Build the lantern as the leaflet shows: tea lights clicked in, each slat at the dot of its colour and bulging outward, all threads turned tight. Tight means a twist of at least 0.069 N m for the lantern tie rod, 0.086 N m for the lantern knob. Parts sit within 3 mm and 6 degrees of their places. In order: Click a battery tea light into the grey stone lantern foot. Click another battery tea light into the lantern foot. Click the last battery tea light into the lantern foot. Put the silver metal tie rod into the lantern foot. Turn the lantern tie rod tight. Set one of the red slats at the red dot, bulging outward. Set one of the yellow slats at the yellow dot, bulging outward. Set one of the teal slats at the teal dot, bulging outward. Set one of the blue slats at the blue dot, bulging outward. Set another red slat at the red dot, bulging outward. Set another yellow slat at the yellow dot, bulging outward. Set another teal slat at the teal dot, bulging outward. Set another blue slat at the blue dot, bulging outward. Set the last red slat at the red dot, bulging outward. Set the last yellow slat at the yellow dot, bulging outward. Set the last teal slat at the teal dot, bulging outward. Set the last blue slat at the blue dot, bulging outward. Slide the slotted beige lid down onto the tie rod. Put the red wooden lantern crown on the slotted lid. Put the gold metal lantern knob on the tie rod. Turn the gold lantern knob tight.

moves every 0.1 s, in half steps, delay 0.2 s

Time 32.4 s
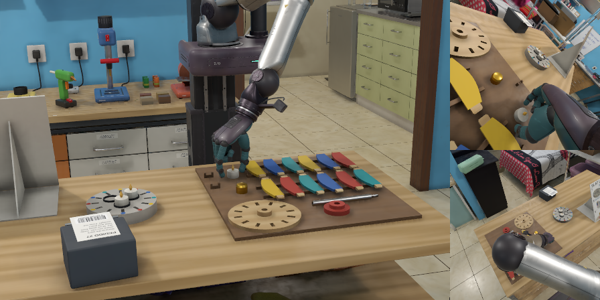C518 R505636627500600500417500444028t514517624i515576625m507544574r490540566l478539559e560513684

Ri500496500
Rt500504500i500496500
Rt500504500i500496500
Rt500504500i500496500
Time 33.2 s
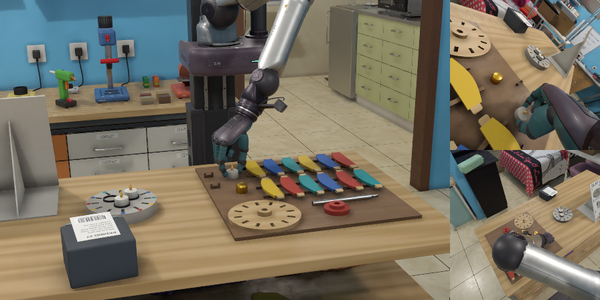C518 R505636627500600500417500444015t515526625i515568626m507544574r490540566l478539559e560513684

R497490502t501517495i503483494m500500497l501501497
R497474502t501518495i503483495m500500497r500500497
R488448496500498500500m500500497r500500497l500500498e473446505
R474418485500492500500m500500497l500500498
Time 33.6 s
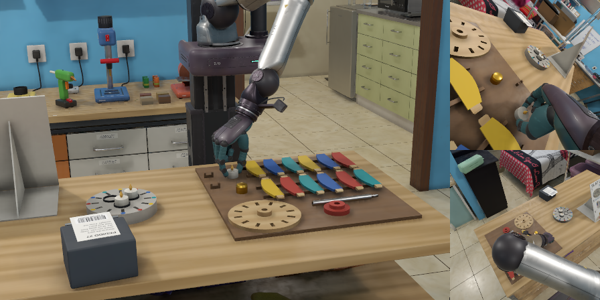C518 R505636627500600500417500444013t515527624i515566625m507544572r490540563l479540557e560513684

R442412468500484500500t502518495m500500497r500500497l500500498
R405424444499476498500
R375452425499470498500m500500497r500501497l500501498
R357474413500466500500
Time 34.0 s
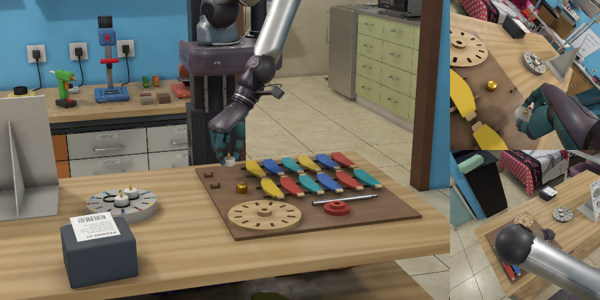C518 R501624624500600500420500440013t515527624i516566625m507544567r490540560l479540554e551500683

R351488410500464500500m500500497l500501498
R349492411500464500500m500501498r500501499
R350494412499464498500
R354496415499464498500
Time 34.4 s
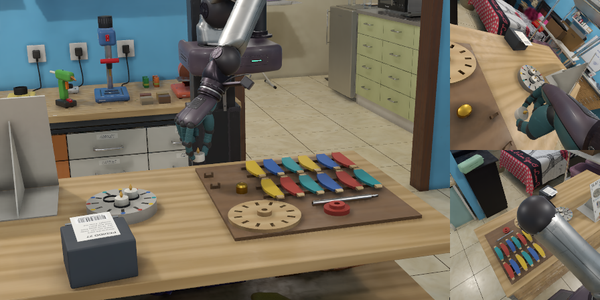C518 R482620612500600501430500428013t515527624i516566625m507544565r490541557l478541552e535498673

R361496418497466499500m500500499r499501499l500501499
R370496421497468499500
R378496426497470499500
R388502431497474499500
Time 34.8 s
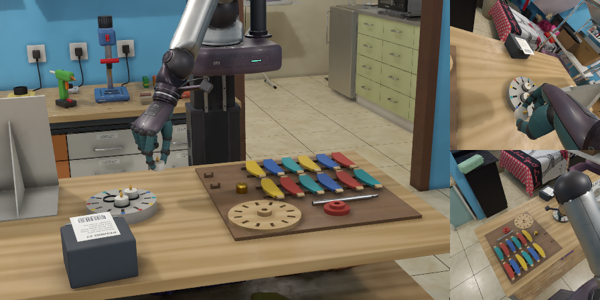C518 R457620596500600501448501415013t515527624i516566625m507545563r490542556l478542551e493497664

R398508439497480499500
R426510457497486499500
R459508476
R485502491
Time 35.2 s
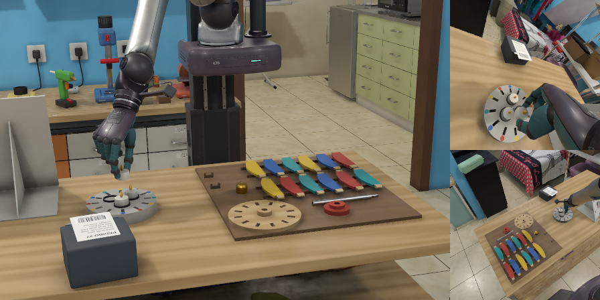C518 R441620586500600501459501409013t515527624i516566625m507545562r490542556l478542551e464502669

hold
R501498502498500501500
hold
hold
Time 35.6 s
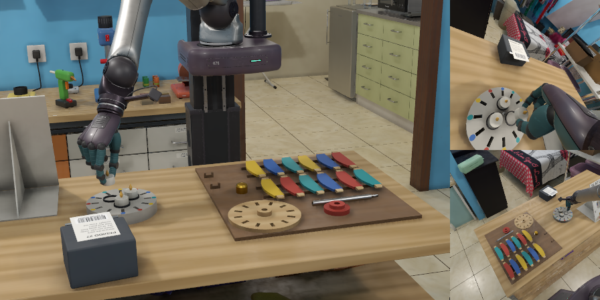C518 R436621582500600501462501407013t515527624i516566625m507545562r490542556l478542551e454508671

hold
R505516504
R506532506
R506544506
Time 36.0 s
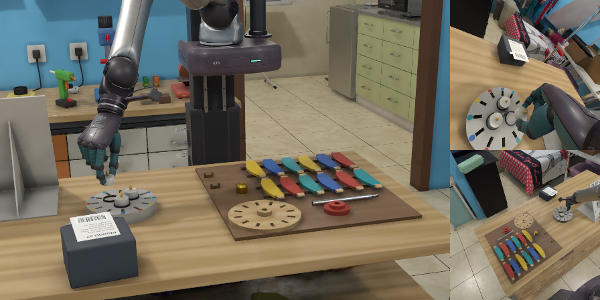C518 R436622582500600500462500407013t515527624i516566625m507545562r490542556l478542551e455507671

R505542504
R502534503
R502524503
R501518502
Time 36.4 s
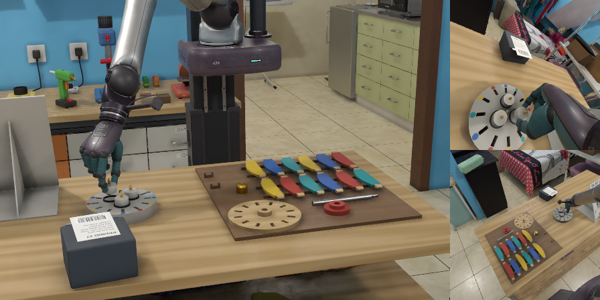C518 R436627583500600500462500407013t515527624i516566625m507545562r490542556l478542551e457510668

R501516502
R501516502
R502520503
R502524503
